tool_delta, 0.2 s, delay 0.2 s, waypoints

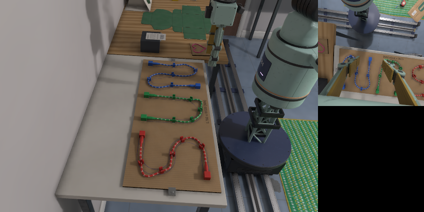R 254 568 916, -1 100 0, -5 0 -100, 89. Camera 757, 3 70 72, 100 -4 0

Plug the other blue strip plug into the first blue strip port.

R499500484500501501500
